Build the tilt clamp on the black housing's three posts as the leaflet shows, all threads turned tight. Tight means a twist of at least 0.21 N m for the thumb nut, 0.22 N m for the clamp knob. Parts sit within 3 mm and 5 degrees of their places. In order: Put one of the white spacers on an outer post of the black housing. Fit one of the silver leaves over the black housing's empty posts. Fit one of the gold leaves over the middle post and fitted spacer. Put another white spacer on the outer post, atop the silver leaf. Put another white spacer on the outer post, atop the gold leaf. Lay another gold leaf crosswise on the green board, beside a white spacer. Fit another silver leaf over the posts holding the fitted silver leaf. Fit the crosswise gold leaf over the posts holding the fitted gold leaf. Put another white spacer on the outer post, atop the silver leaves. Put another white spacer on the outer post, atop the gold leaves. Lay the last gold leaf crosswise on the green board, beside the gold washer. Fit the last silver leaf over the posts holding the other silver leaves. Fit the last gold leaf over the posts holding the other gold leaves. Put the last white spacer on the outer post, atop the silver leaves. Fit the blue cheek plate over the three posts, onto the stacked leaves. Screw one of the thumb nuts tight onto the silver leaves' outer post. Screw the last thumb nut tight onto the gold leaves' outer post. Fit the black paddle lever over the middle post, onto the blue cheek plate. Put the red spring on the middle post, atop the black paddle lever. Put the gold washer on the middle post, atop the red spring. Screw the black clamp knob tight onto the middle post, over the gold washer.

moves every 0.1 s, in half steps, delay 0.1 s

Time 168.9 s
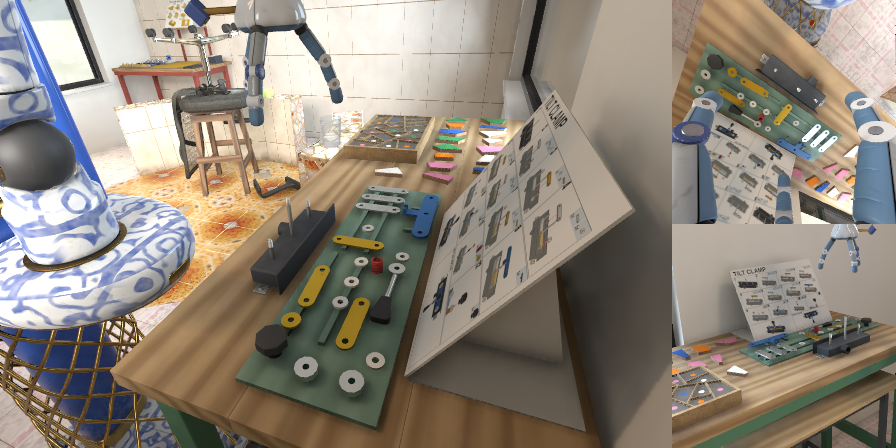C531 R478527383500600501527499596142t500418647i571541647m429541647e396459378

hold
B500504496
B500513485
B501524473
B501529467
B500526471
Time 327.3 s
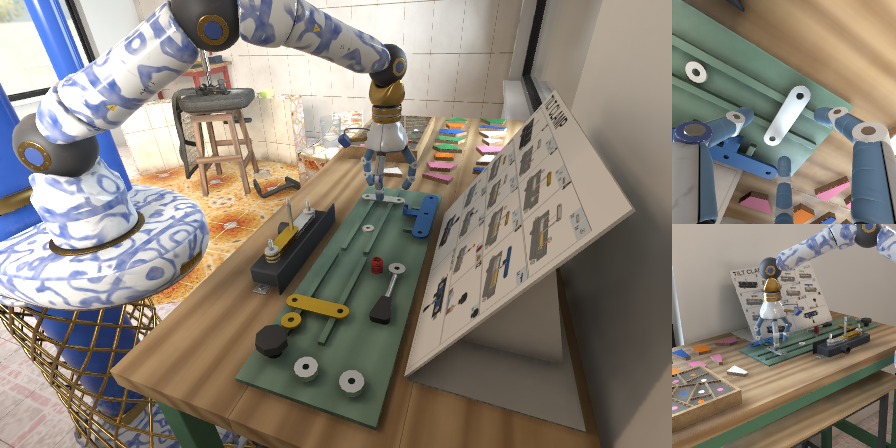C531 R522587432500600500538500592077t500453646i540523647m460523647e454498395

R495532502
R496528500499498502500
R498516499
R501504498500500500500
Rm499500500
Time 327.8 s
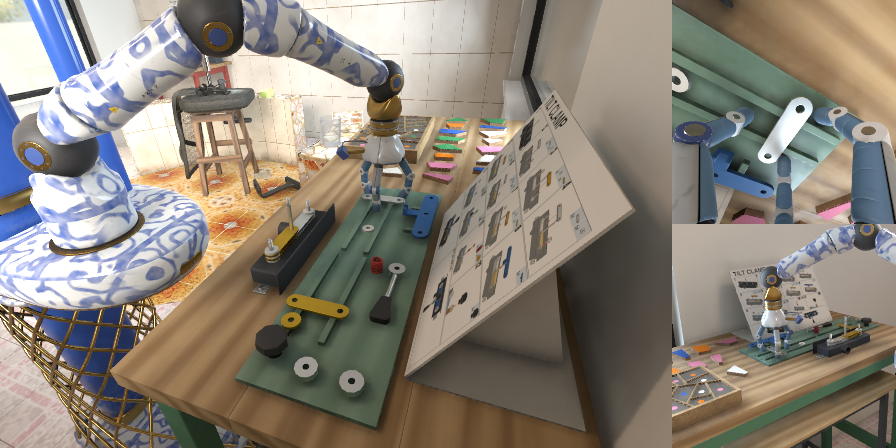C531 R521593432500600500537500593077t500453646i540523647m460523647e455500395

Rt500503500i498498500m502498500
Rt500505500i496497500m504497500
Rt500505500
Rt500505500i496498500m504497500
Rt500505500i496498500m504497500
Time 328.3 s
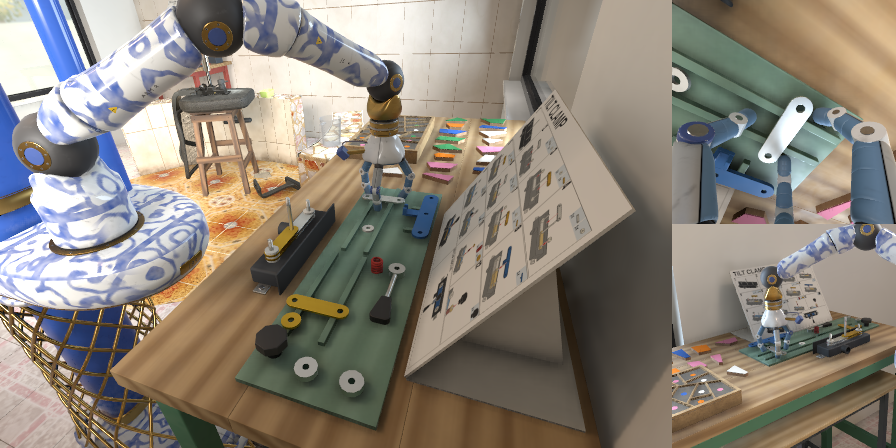C531 R521593432500600500538500593072t500457647i539522647m462523647e455500395

Rt500505500i496498500m504497500
Rt500505500i496498500m504497500
R500502500t500505500i496498500m504497500
Rt500505500i495497500m505497500
Rt500505500
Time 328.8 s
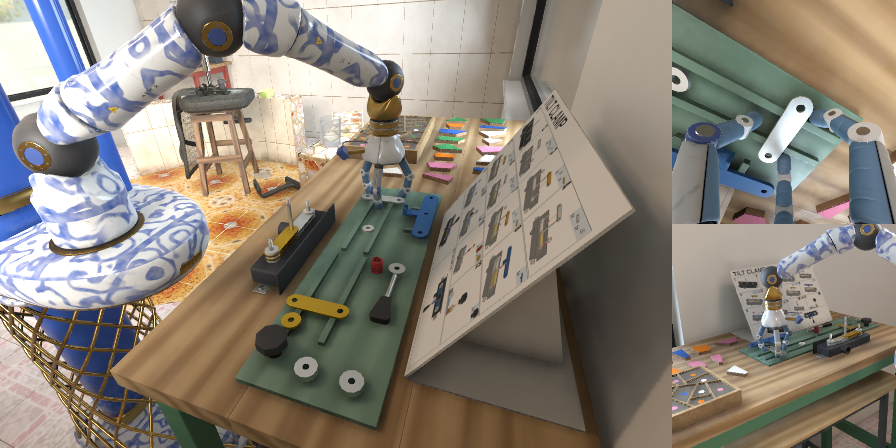C531 R521593432500600500538500593062t500464647i535520647m464521647e455500395

Rt500505500i495498500m505497500
Rt500505500i498499500m505497500
Rt500505500i499500500m501500500
Rt500505500m501500499
Rt500505500
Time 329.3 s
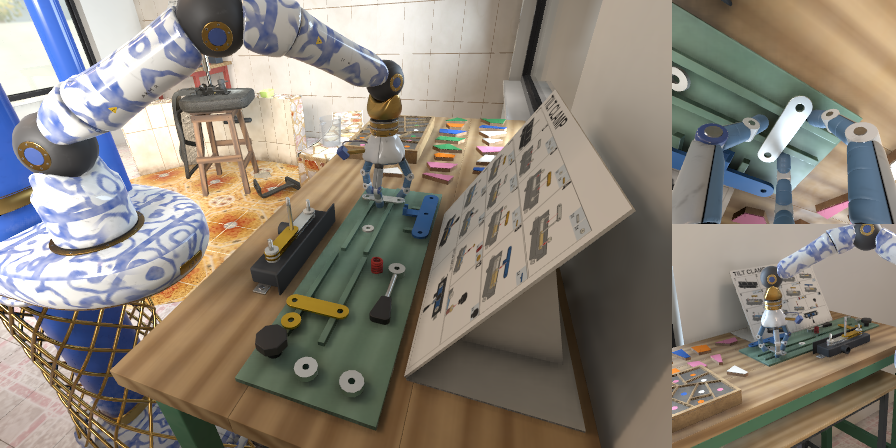C531 R521593432500600500538500593055t500472647i534519647m466520647e455500395

Rt500505500
Rt500505500
Rt500505500m501500500
Rt500505500m501500500
Rt500501500i499499500
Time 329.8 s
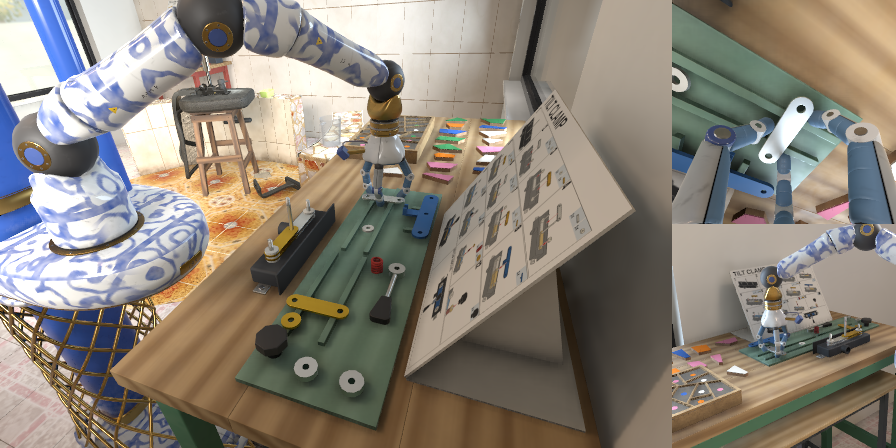C531 R521593432500600500538500593050t500479647i534520647m466520647e455501395

Rt500503499i494496499m506496499
Rt500506497i489493497m510494498
Rt500508496i487492496m513492497
hold
Rm512493497
Ri488494497m511494497
hold
R499498497
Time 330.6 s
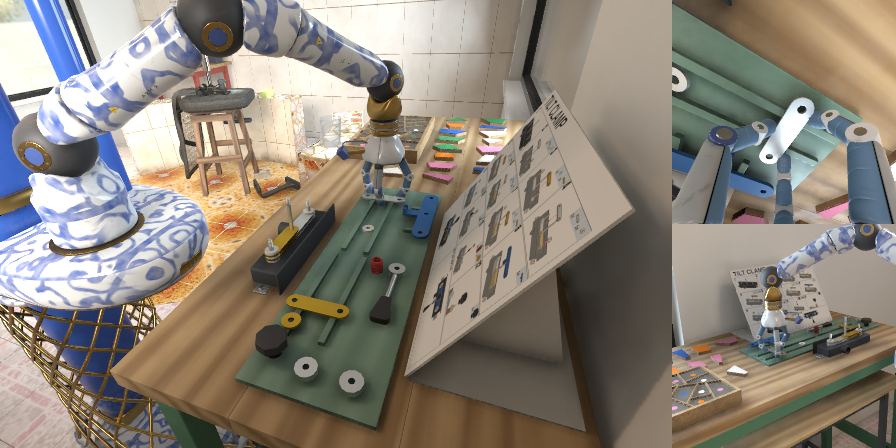C531 R521594432500600500538500593047t500481646i532519646m467519646e455501395

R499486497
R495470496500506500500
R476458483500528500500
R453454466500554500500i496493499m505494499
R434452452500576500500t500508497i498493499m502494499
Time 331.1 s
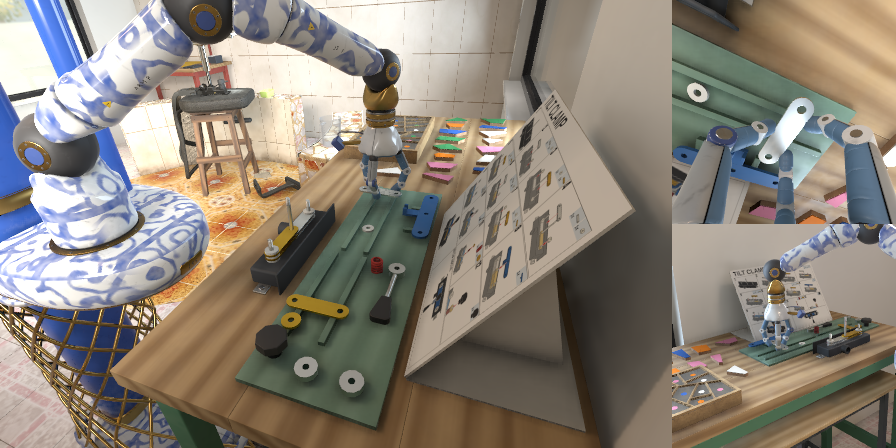C531 R518587430500600500551500586039t500481646i525519645m473519645e452496394

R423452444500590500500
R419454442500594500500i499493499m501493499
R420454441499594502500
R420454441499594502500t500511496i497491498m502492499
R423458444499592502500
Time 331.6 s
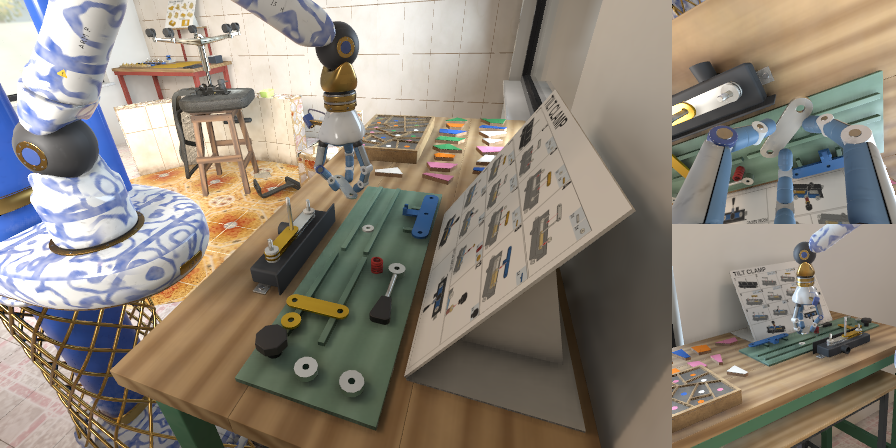C531 R497575414501600500598499521038t500481646i526518646m474517645e432474390

R431462451499580502500t500510496i493493497m506494498
R446470461501562503500
R468482476501538503500
R485490488499520502500t500510497i495494498m506494498
R495496496
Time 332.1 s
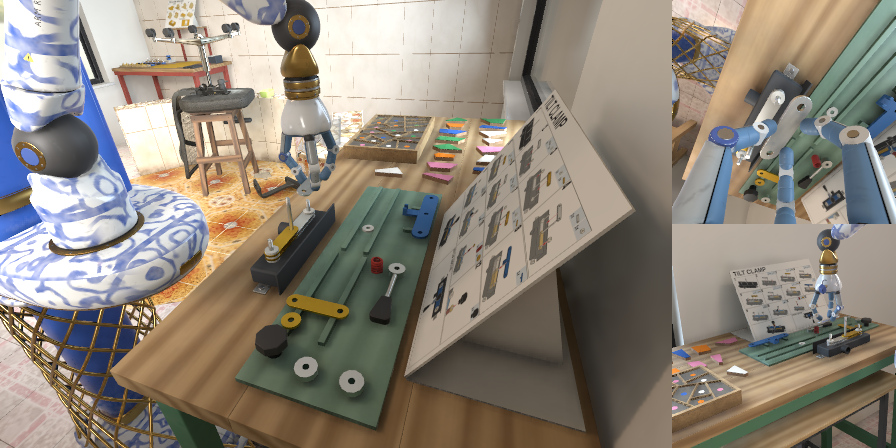C531 R483567404500600500593500464033t500482646i522517645m477517645e414464390

hold
hold
hold
hold
R501490498500498500500
R501484496500494500500
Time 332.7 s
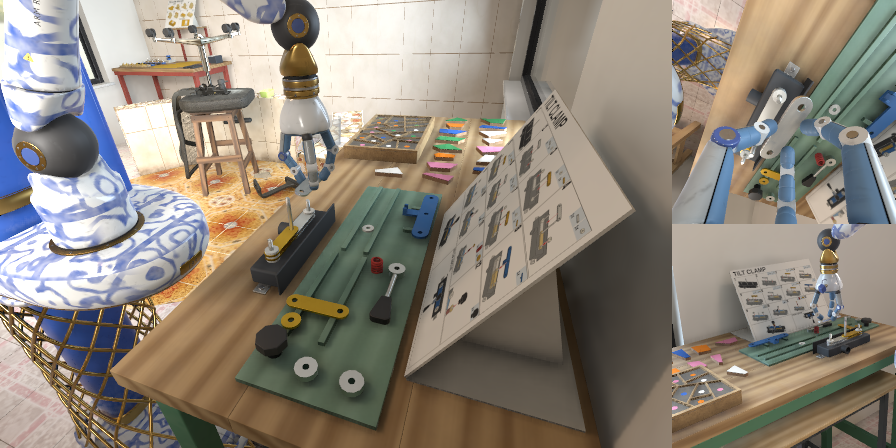C531 R483567404500600500593500463032t500483647i521517645m479518645e414463390

R509492493500480500500
R517506489500462500500
R525520484500448500500
R527528480500440500500
R529532479500436500500
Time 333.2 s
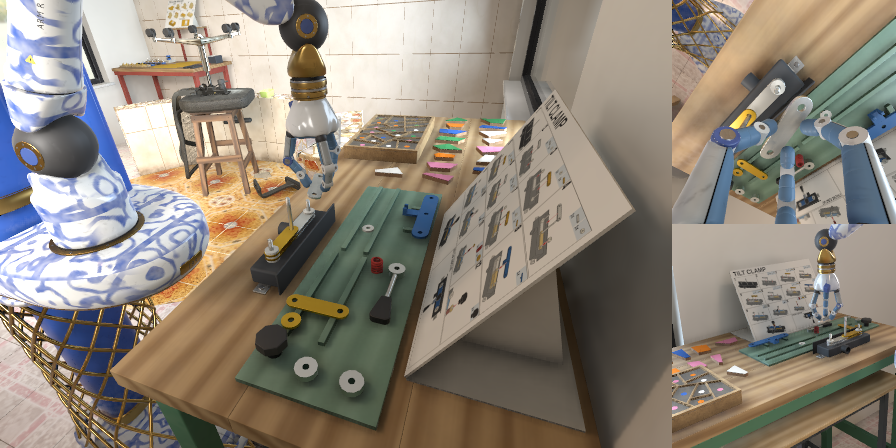C531 R487568401500600500600500494032t500483647i521517645m479518645e417465388

R529532479500434500500e535522468
R529530479500434500500e535524468
R530530477500436500500
R529530479500436500500
R529532479500434500500
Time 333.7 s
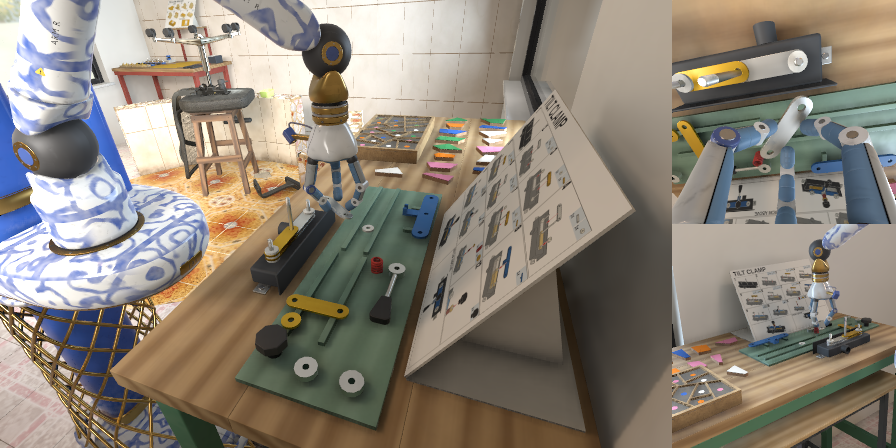C531 R495577395499600500585501553032t500483647i521517645m479518645e426471381

R530532477501434498500
R528530481501436498500
R523528483500446500500
R518528485500460500500
R509526493500478500500
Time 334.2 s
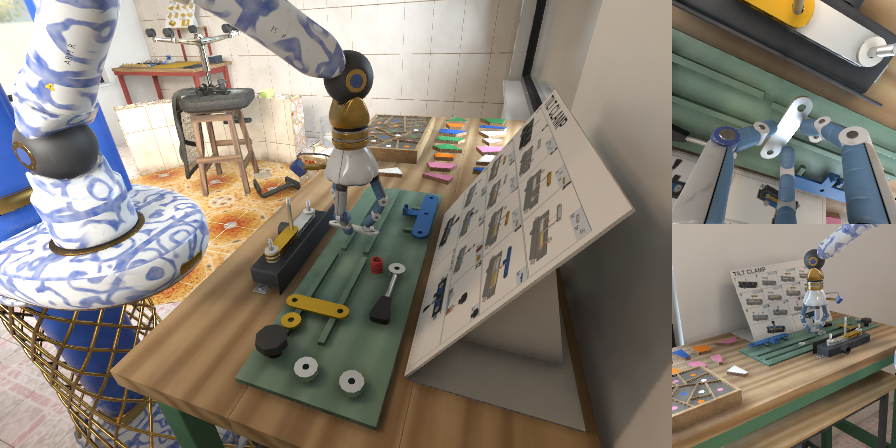C531 R503585390499600500544500590032t500483647i521517645m479518645e435479374

R503520497
R500510500
hold
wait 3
Rt500506497i498495499m501496499
Rt500492500i506500501m493500501
